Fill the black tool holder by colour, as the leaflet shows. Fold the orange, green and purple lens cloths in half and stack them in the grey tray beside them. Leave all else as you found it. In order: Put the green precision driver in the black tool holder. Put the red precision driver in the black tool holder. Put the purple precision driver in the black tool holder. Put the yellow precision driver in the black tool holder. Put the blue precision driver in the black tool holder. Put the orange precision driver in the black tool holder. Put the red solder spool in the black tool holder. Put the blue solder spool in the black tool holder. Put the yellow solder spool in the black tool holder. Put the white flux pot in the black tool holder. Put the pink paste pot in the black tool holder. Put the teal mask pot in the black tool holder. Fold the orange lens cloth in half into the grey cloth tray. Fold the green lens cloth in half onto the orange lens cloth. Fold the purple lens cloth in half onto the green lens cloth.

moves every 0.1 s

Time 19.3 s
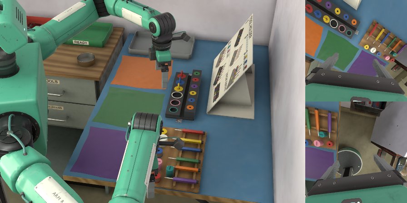C538 R497754480501600500518500402110e474713391 L508736591500600500518500402110e449693662

R499499500 L499499500
B505500500
B516500500
B529500500
B538500500
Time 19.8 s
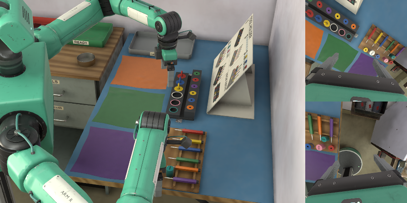C538 R504754481501600500518500402110e481713392 L516736592500600501518501402110e456693663

B540500500
B534500500
B520500500
hold
hold
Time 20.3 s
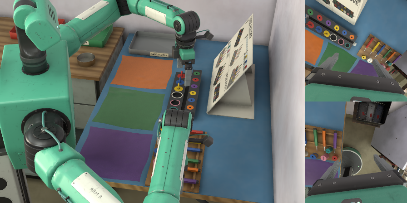C538 R516754484500600500518500402110e494713394 L528736594500600500518500402110e469693665

hold
hold
hold
hold
hold
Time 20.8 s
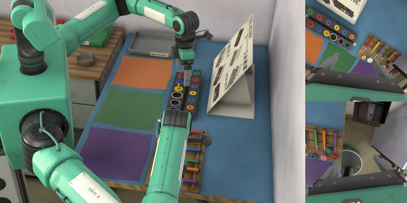C538 R517754484500600500518500402110e494713394 L528736594500600500518501402110e469693665

hold
hold
hold
R496496498 L499503495500501501500
R492491495 L499508489500502503487
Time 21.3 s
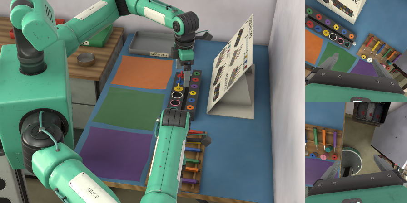C538 R515753483501600500518500402110e494713394 L528737593499600500517501401109e470693665

R487484491500500501500 L500515479500503506500
R482478488 L500521471500505509487
R479475485500500501500 L500526465500506510500
R477473484499500501500 L500527463500506511489
R476472484499500502500 L501527462500506511500
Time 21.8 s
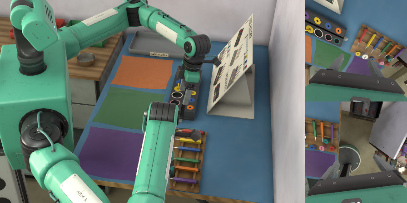C538 R505741476499600500518500402110e487709388 L528750576481598502507503400076e482699652

R476472484 L501527462500507511489e527513463
R476472484500500502500 L500527463499507511500
R476471484 L500526463499506511489
R476472485499500502500 L501527463500506510500
R477472485 L501527463500506510489
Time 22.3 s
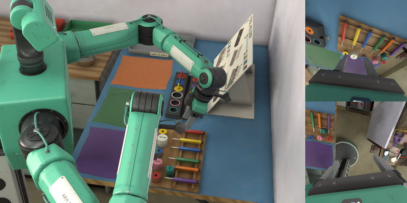C538 R493727467496600499518500402110e478704382 L530765556462592505494503400044e496708631

R477472485499500502500 L501527463500506511500
R476472485e484490492 L500527464500506511489
R477474486 L500525466499506510500
R479476488500501502500e485491494 L500522470499506509500e508512454
R485482491e487491495 L500517477500504506500e506506463
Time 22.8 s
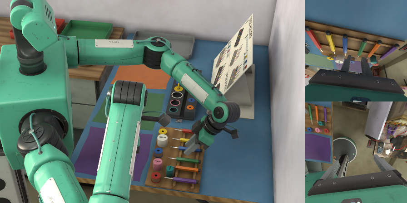C538 R482713459494600499517500401110e470699378 L530778538445583510483500401032e503718607

R490488494e488491496 L500510486500503503500
R494494498 L499504494
R497497501
L499499501500500500500
hold
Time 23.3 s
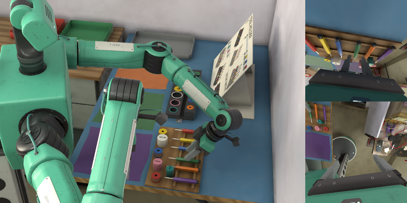C538 R480711458493600499517500401110e466697377 L531780535444582511481500402032e503719600

hold
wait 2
R498498502
L499498502
hold
hold
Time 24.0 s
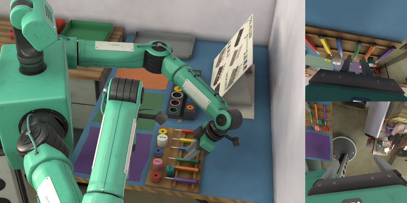C538 R480711458493600499517500401110e467697377 L531780535444582511482500402032e503719601

hold
L498502500
L498505500
L499509501
L499512501
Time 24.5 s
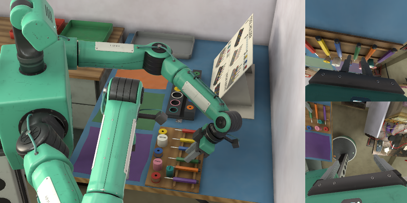C538 R480711458493600499517500401110e467697377 L531783535444582511482500402032e503721600

L499513500
L499513500
L499510501
L499506501
L499502501
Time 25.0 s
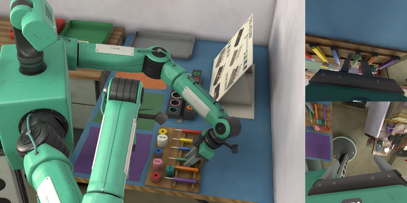C538 R480711458493600499517500401110e467697377 L531788535444582511481500402032e503724599

hold
hold
L499499501500499500493
hold
L499499500500500500493
L499499500
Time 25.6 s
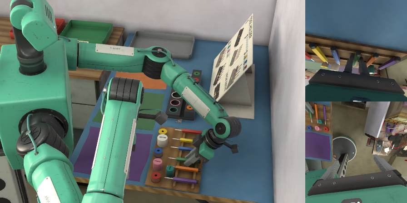C538 R480711458493600499517500401110e467697377 L531788535443582511482500402019e503724599

L499499501499500500493
hold
L499500501500500500495
hold
L499500500500500500495
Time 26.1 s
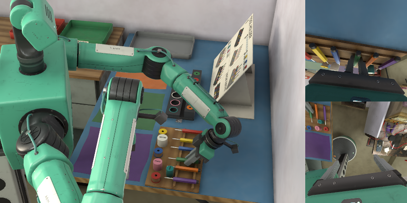C538 R480711458493600499517500401110e467697377 L531788535443582510482500402014e503725599

hold
hold
L498494501
L498488501
L499479504500500498500
R498498501 L500474508500500497500e500482512
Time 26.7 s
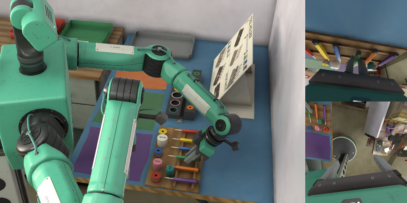C538 R480711458493600499517500401110e467697377 L531784535444582510482500402014e503722601

L502475519499500494500e498479525
L504481531498500490500e495481538
L505487541497500486500e491484548
L506490547497500484500e485485555
L507491549497500483500e480486556
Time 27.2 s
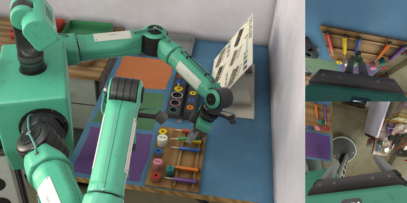C538 R480711458493600499517500401110e467697377 L533775552462592507482500402014e499712623

L507493549497500483500e478489553
L508491549497500483500e474489552
L507492549497500483500e471492550
L508491549497500483500e468494548
L507491550497500483500e465496546
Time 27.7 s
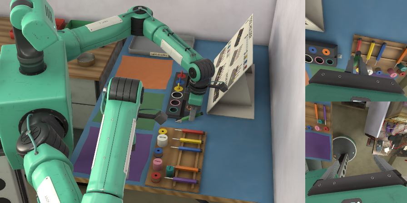C538 R480711458493600499517500401110e467697377 L537771578493600501482500402014e484707651

L507491550497500483500e461497545
L507490549497500483500e460499541
L507490549497500483500e458502538
R499499501 L508490549497500483500e457504535
L507491550497500483500e456504531
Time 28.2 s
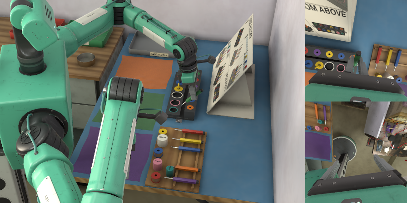C538 R480711458493600499517500401110e466696377 L541766604524597495482500402014e462707672

L507490549497500482500e455505528
L507489549496500482500e452508526
L507488549496500483500e454507522
L506489549497500483500e456506518
L507488549497499482500e458504515
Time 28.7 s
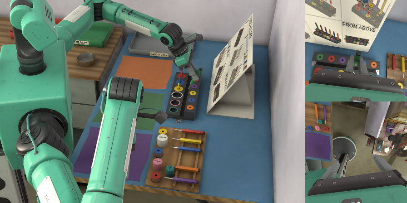C538 R480711458493600499517500401110e467697377 L546761631553584490481500402014e437710685

L506488549497499482500
L506488549497500483500
L506489547497500484500
L506491544497500485500
L504498536498500488500
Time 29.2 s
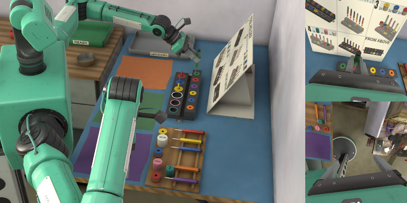C538 R480711458493600499517500401110e467697377 L549756656576563486481500402014e418712690

L503505527499500492500
L502510518
L502513512500499499500
L501511507
L500507504
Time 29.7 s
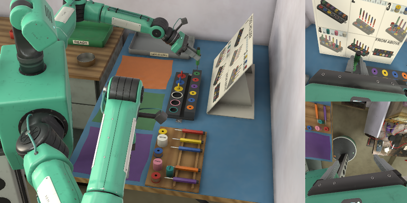C538 R480711458493600499517500401110e467697377 L551761666580558485482500402014e416714690

hold
hold
L499499499
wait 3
L499499498
hold
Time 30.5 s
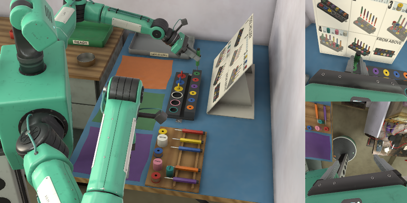C538 R480711458493600499517500401110e467697377 L551762666580558485482500402014e416714690

hold
hold
L499500499
L499501499
L499503499
L499505499
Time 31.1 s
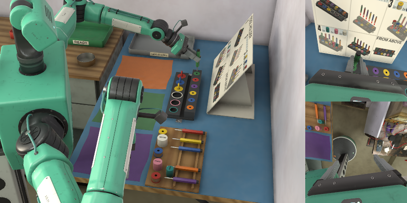C538 R480711458493600499517500401110e467697377 L551763666580558485482500402014e416715690

L499507499
L499508500
L499509500
L499510500
L499511499e505501499
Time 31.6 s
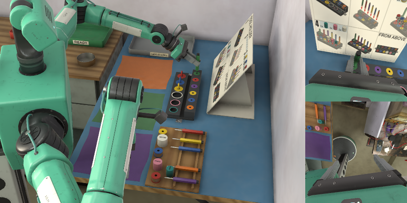C538 R480711458493600499517500401110e467697377 L551769666580558485482500402014e417716690

L499510499e505500499
L499507500
L499505500
hold
hold
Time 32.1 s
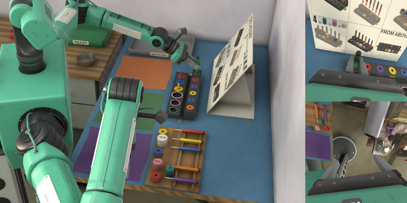C538 R480711458493600499517500401110e466696377 L551772666580558485482500402014e418716690

hold
L499498499500500500517
hold
hold
hold
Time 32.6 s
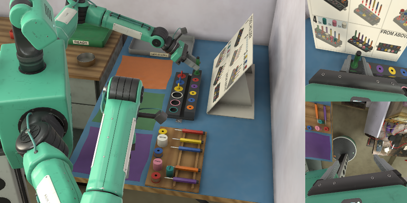C538 R480711458493600499517500401110e467696377 L551772666580558485482500402031e418716690

hold
hold
L495497500
L490493501
L484488502
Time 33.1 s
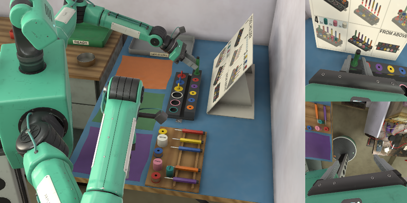C538 R480711458493600499517500401110e467696377 L548770666580558486482500402031e416715690

L480484501500501501500
L480482493500501504500
L484482484501500508500
L490484474503500512500
L494486467503500516500
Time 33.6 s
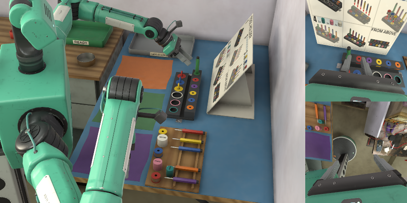C538 R480711458493600499517500401110e467696377 L540762659572569487482500402031e411713691

L496486463503500518500
Re500500500 L497486462504500518500e537491495
L497489462504500518500e541489493
L496492461504500518500e544490489
L497500461503500518500e547491486
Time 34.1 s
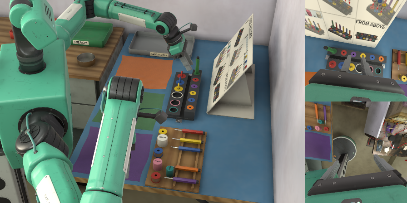C538 R480711458493600499517500401110e466696377 L539757638545589492482500402031e430708688

L498507461503500519500
L499511462503500518500
L498513461503501518500
L497515462503501518500
L498514462504500518500
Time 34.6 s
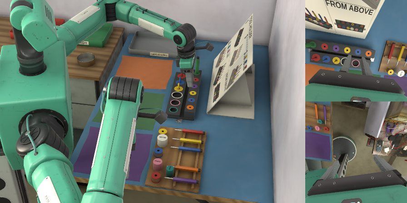C538 R480711458493600499517500401110e467697377 L538764618513599497482500402031e455706677

L498514461504500518500e548498467
L498513461503500518500e545499465
L498513462503500518500
L498513462503500518500
L499512462503500518500
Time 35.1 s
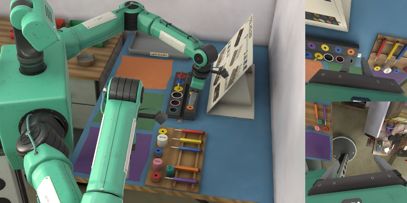C538 R480711458493600499517500401110e467697377 L538771597479598504482500402031e478707659

L498512462503500518500
L498512462503500517500
L498511463503500517500e531511450
L498512466503500516500
L498513470503501514500e521508454
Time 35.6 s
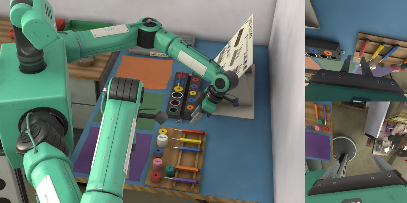C538 R480711458493600499517500401110e466696377 L538778578450586509482500402031e494713634

L498517480502500509500e516506464
L500516490501500505500e508505478
L499517497
L499517500
L499513501
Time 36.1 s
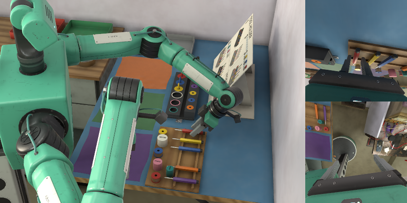C538 R480711458493600499517500401110e467696377 L538787573443582510482500402031e499717624

L499509500
L499503500
hold
hold
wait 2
L499499502
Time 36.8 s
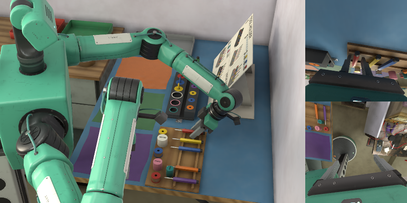C538 R480711458493600499517500401110e466696377 L538788573444582510482500402031e499718623

hold
L499499502
hold
hold
L499499501500500500493
hold
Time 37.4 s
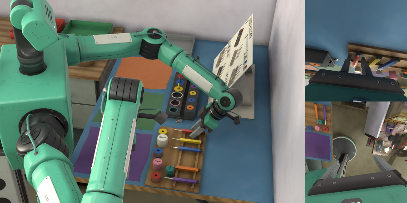C538 R480711458493600499517500401110e466696377 L538788574444582510482500402027e498718624

L499499500500500500493
L499499500500500500493
L498499500500500500493
L498500501500500500493
hold
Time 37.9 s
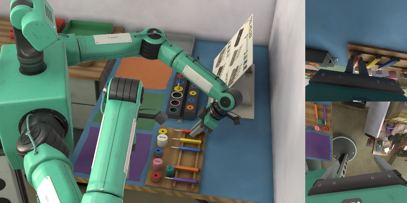C538 R480711458493600499517500401110e466696377 L538788574443582511482500402014e498718623

hold
L499500501500500500495
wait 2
L499494501
L499488501
L499479502499500498500
L499474505499500497500
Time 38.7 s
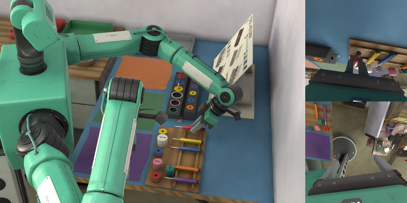C538 R480711458493600499517500401110e466696377 L538782574445583510482500402014e498716625

L500475512499500494500e494482517
L501481519498500490500e490482526
L502487524497500486500e485484533
L503491528497500484500e481485536
L503492529497499483500
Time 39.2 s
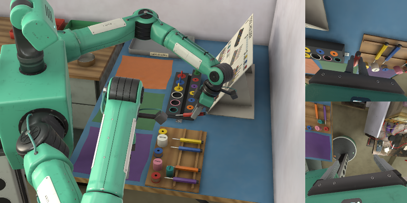C538 R480711458493600499517500401110e466696377 L539775585465593507482500402014e491706640

L503492530496499483500
L503491530496500483500
L503492530497500483500
L504491529497500483500
L504491529497500483500
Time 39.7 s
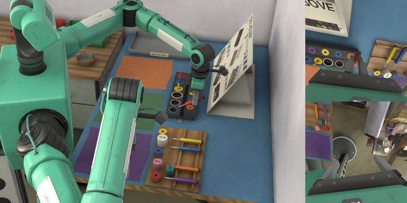C538 R480711458493600499517500401110e466697377 L542771601496600501482500402014e476703660

L503491530497500483500
L503491530497500482500e466499529
L503490529497500482500e465499527
L503490529497500483500
L503490529496500483500
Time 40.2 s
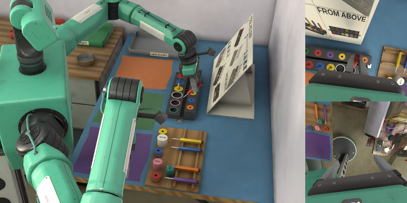C538 R480711458493600499517500401110e466697377 L544766616527596495482500402014e458703675

L503490530496500483500
L503489530497500483500
L503489529497500482500
L503488528497500482500
L503488529497500483500
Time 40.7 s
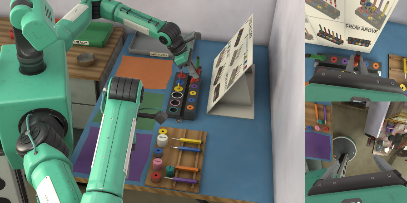C538 R480711458493600499517500401110e466697377 L546760632556582489481500402014e437707685

L502488529497500483500
L502488529496500483500e467505508
L502490528496500483500e470503507
L502492527497499484500
L501498523498500489500
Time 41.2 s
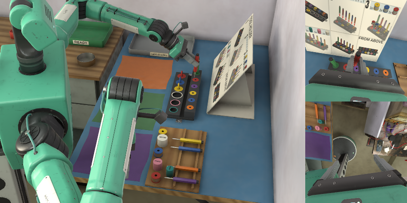C538 R480711458493600499517500401110e466697377 L547756647578561485482500402014e420710690

L501505519499500493500
L502511515500500496500
L502513511
L501511507
L500507504
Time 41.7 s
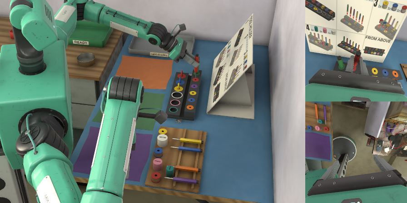C538 R480711458493600499517500401110e467697377 L548762653580557485481500402014e417712690

hold
hold
L499499500
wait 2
L499500499
L499501499
L499504499
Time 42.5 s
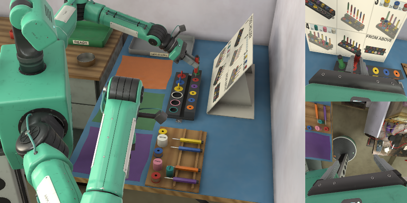C538 R480711458493600499517500401110e467697377 L548763654580558485481500402014e417712690

L499507499
L500509499
L500511500
L499513500
L498512500
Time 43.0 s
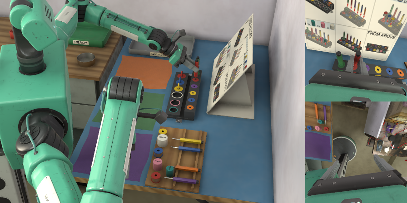C538 R480711458493600499517500401110e467697377 L548768654580558485481500402014e418714690

L499509499
L499505499
L499502500
L499500500
hold
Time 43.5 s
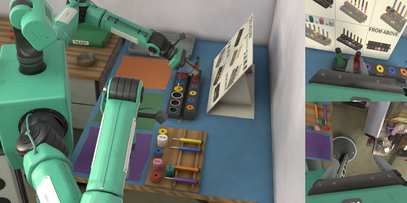C538 R480711458493600499517500401110e467697377 L548772654580558485481500402014e419715690

hold
hold
hold
L499499498
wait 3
L499499499500500500517
hold
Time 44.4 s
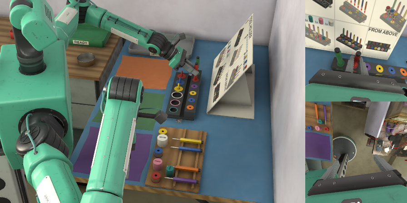C538 R480711458493600499517500401110e467697377 L548772653580558485481500402020e419715690

hold
hold
hold
hold
L499498500
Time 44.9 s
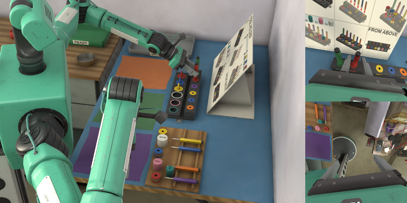C538 R480711458493600499517500401110e467697377 L548772653580558485481500402031e419715690

L496496501
L491493501
L484488501
L479484500500500501500
L479483491500500503500
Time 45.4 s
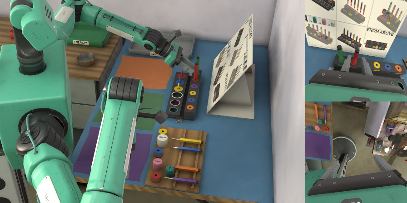C538 R480711458493600499517500401110e467697377 L542767654580558485482500402031e412714690

L482484480501500507500
L488486467502500511500
L492487457503500513500e527492498
L493489451503500515500e537491496
L493488450503500515500e543489491
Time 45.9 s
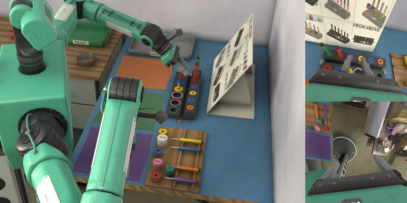C538 R480711458493600499517500401110e467696377 L536760636567573488482500402031e420710690

L493489449503500516500
L494489450503500516500
L494493449503501516500
L494499450503501515500e554488477
L495505449503500515500e555489473
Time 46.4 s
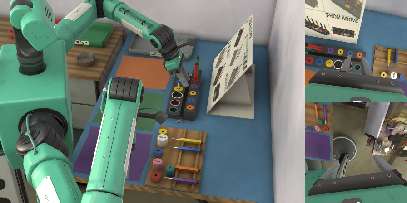C538 R480711458493600499517500401110e467696377 L534757609544590492481500402031e446704681

L495509450503500516500e555492468
L495512450502500516500e553495464
L496512450502500515500e550496461
L495511449503500515500
L495511450503500515500
